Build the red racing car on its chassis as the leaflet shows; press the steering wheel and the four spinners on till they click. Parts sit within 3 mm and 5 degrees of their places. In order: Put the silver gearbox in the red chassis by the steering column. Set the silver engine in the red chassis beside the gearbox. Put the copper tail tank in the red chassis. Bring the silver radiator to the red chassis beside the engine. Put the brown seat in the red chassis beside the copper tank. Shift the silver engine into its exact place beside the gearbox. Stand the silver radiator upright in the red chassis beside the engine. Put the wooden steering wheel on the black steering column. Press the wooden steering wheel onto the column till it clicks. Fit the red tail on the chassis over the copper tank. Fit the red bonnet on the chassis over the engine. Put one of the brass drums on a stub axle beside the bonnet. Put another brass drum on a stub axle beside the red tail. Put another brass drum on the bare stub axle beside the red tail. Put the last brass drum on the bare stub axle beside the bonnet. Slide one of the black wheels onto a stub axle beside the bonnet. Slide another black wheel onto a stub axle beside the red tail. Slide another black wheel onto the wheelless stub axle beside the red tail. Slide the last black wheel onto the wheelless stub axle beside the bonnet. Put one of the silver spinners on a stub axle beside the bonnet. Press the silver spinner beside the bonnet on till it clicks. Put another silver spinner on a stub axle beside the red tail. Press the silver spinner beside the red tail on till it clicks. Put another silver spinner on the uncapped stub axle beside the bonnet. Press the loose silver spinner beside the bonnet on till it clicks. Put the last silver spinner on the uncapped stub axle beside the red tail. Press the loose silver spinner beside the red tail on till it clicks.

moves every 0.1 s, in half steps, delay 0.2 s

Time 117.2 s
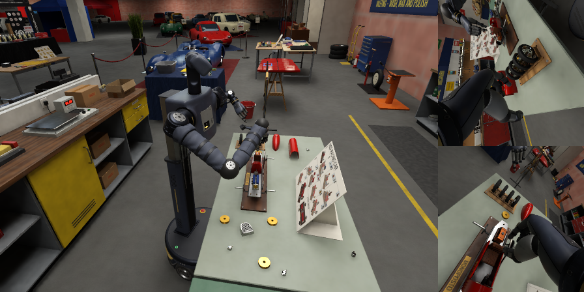C529 R553678564500600501518499598009t515530624i516564626m506543573r490540566l478539559e507658480 L544685682558581505493499600043t515494625i515413626m506457574r490460566l479460559e452669672

hold
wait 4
R494500479499512498500t499492500i499508500
R490498455499524496500t499488500i499512500
R487496439498536494500t500489500
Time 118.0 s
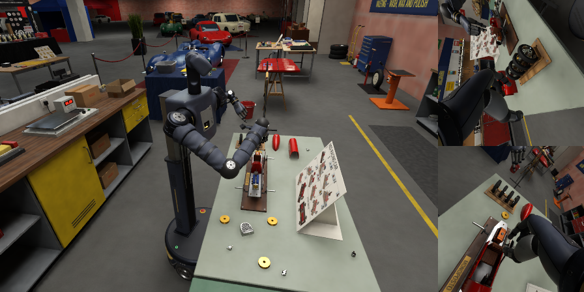C529 R553678564500600501518499598009t515530624i516564626m506544574r490540566l478539559e507657480 L544685682558581505493499600043t515494625i515413626m506457574r490460566l479460559e452669672

R485496435497544492500
R486496437495548493500
R489496440494550494500t500499500
R490498442494550494500
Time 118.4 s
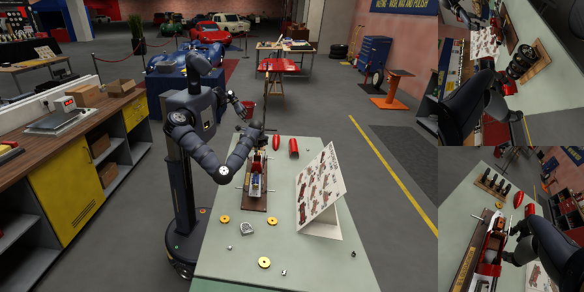C529 R550678552504600499543499590026t515518624i515576626m506544574r490540566l478539559e498658469 L544685682558581505493499600043t515494625i515413626m506457574r490460566l479460559e452669672

R489498445494550494500
R489498445492550494500
R489498446492550494500
R489498446492550496500
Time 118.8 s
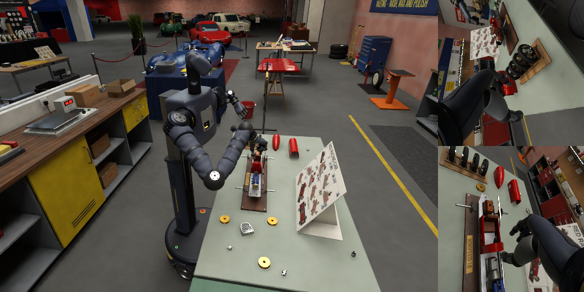C529 R548677539508599492574499567027t515517624i515576626m506544574r490540566l478539559e490659462 L544685682558581505493499600043t515494625i515413626m506457574r490460566l479460559e452669672

R491500446490550497500
R490502444489550498500
R491504439489550500500
R490508438490548501500
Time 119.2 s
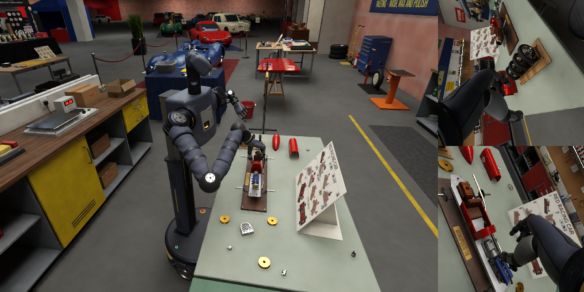C529 R546676526507598484594499534027t515517624i515576626m506544574r490540566l478539559e486659459 L544685682558581505493499600043t515494625i515413626m506457574r490460566l479460559e452669672

R490514438492546501500
R492526448492536501500
R495534462494524502500
R497524480496514501500
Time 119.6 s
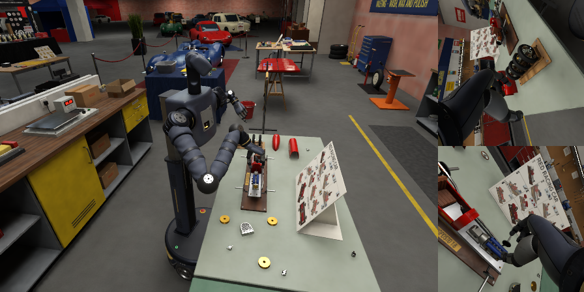C529 R544678512500597476600500498027t515517624i515576626m506544574r490540566l478539559e483660458 L544685682558581505493499600043t515494625i515413626m506457574r490460566l479460559e452669672

R498508494
hold
hold
R501518496
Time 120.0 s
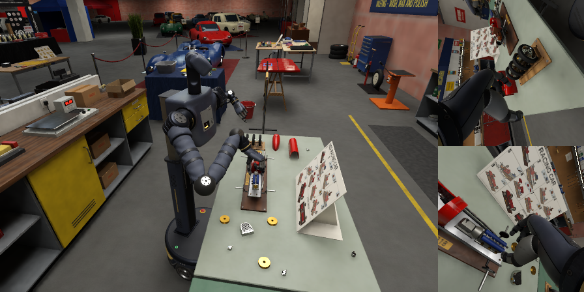C529 R543683507496596474599500485027t515517624i515576626m506544574r490540566l478539559e480662457 L544685682558581505493499600043t515494625i515413626m506457574r490460566l479460559e452669672

R501536491
R498540488
R498534488
R499528492
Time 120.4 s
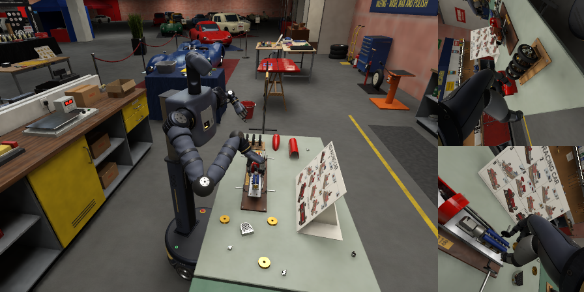C529 R543687506496596474599500486027t515517624i515576626m506544574r490540566l478539559e478663457 L544685682558581505493499600043t515494625i515413626m506457574r490460566l479460559e452669672

R499520496
R499512498
hold
hold
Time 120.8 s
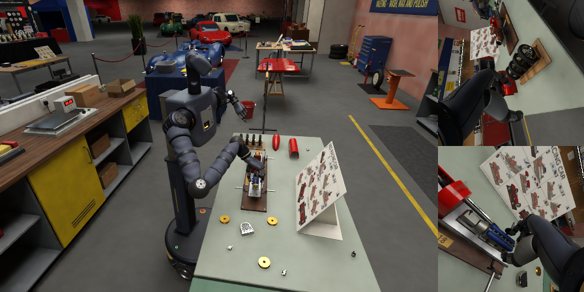C529 R542693504496596474599500486027t515517624i515576626m506544574r490540566l478539559e474665456 L544685682558581505493499600043t515494625i515413626m506457574r490460566l479460559e452669672

hold
Rt500505500i500493500
hold
Rt500505500i500493500
Rt500504500i500493500
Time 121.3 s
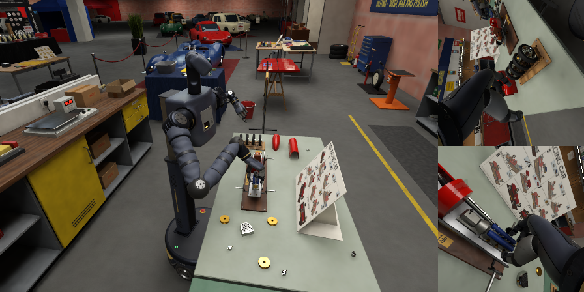C529 R542694504496596474599500486024t515519624i515573626m506544574r490540566l478539559e474665456 L544685682558581505493499600043t515494625i515413626m506457574r490460566l479460559e452669672

Rt500504500i501493500
Rt500504500i501492499
Rt500501500i501496499
Rt500507498i501491497m500500499r500501499l501500499
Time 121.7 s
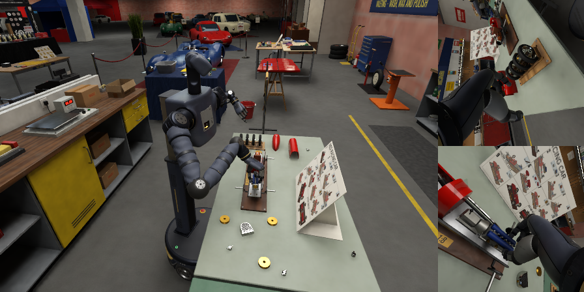C529 R542694504496596474599500486016t515524625i515566626m506544574r490540566l478539559e474665456 L544685682558581505493499600043t515494625i515413626m506457574r490460566l479460559e452669672

Rt501513497i502487496m500500497r500500497l501500497
Rt501516496i502485495
Rm500500497r500500497
Ri502485496m500500497r500500497l500500498
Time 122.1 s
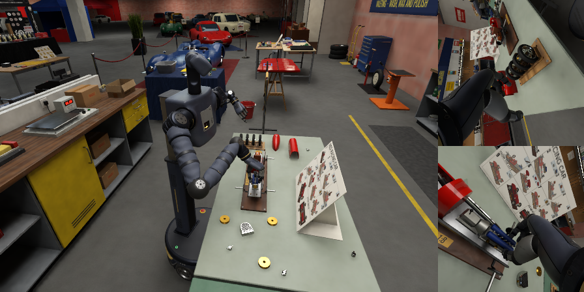C529 R542694504496596474599500486015t515524624i515564625m507544572r490540564l479539557e474665456 L544685682558581505493499600043t515494625i515413626m506457574r490460566l479460559e452669672

Rm500500497l501500498
Rm500500497r500500497l501501498
Rm500500497r500500497l500501498
hold
Rm500500497r499501497l500500498
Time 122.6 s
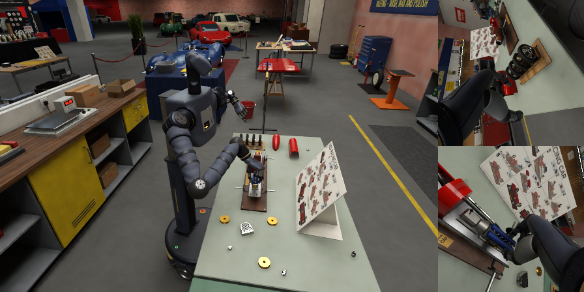C529 R542694504496596474599500486015t515524624i515564626m507544569r491540561l479539555e474665456 L544685682558581505493499600043t515494625i515413626m506457574r490460566l479460559e452669672

R500496500
Rm500500497l500501498
hold
Rm500501498r500502499
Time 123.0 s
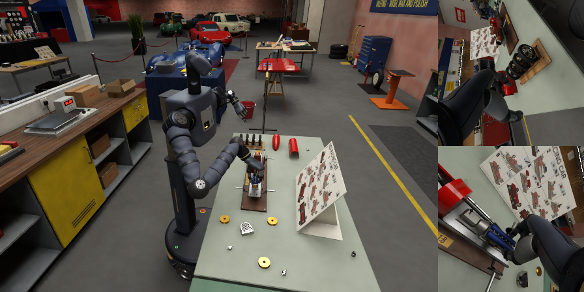C529 R542694504496596474599500486015t515524624i515564626m507544565r490540557l479540552e474665456 L544685682558581505493499600043t515494625i515413626m506457574r490460566l479460559e452669672

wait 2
R500498500499502503500
R501498502
R501498502498504505500
R501498502498504505500
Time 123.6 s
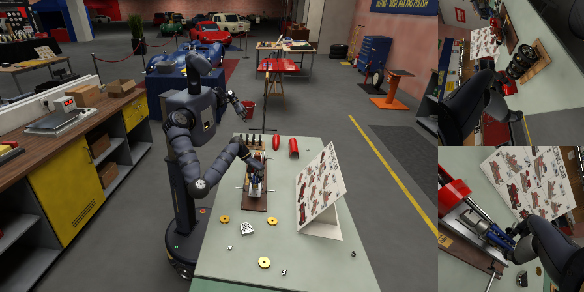C529 R542694504495596473599501485015t515524624i515564626m507545563r490542556l478541551e474665456 L544685682558581505493499600043t515494625i515413626m506457574r490460566l479460559e452669672

R501498502501502502500
R499502498504502501500
R499504496506502500500
R499502496508500499500
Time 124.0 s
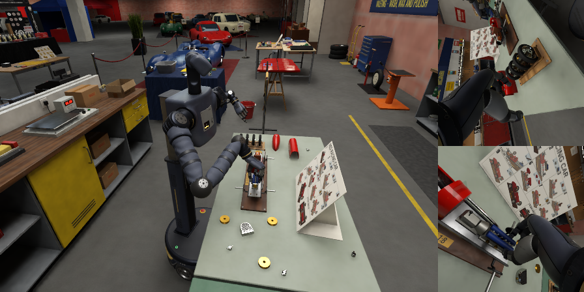C529 R543693504492596473598504483015t515524624i515564626m507545563r490542556l478541551e476665458 L544685682558581505493499600043t515494625i515413626m506457574r490460566l479460559e452669672

R499502496508500499500
R499504496508500497500
R499504496508500497500e485494488
R499502496506500500500
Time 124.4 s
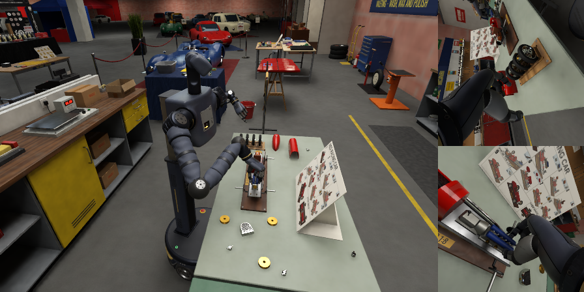C529 R542694504492597478598504483015t515524624i515564626m507545563r490542556l478541551e474665456 L544685682558581505493499600043t515494625i515413626m506457574r490460566l479460559e452669672

R499500498504500499500
hold
hold
hold
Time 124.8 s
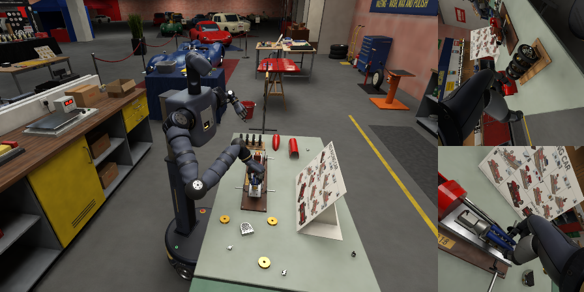C529 R542695503493598483598504483015t515524624i515564626m507545563r490542556l478541551e471665455 L544685682558581505493499600043t515494625i515413626m506457574r490460566l479460559e452669672

Rt501508498i501492498
R500500500t500499500i500499500
Rt500498500i500501500
Rt500498500i500503500
Rt500497500i500504500
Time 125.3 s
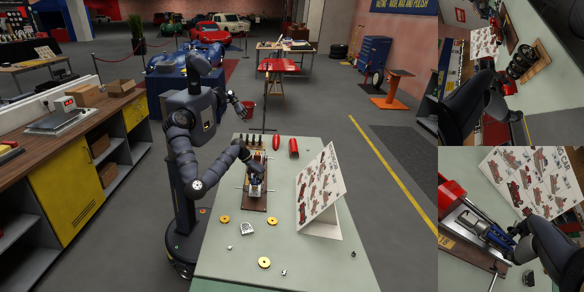C529 R542695503493598483598504483017t515523624i515565626m507545563r490542556l478541551e471665455 L544685682558581505493499600043t515494625i515413626m506457574r490460566l479460559e452669672

Rt500493500i500511499m500499503r500499502l500499502
Rt500485500i500517499m500499507r500499504l501497503
Rt500481500i500520499m500498507l500498505
Rt500488500m500499507r500499506
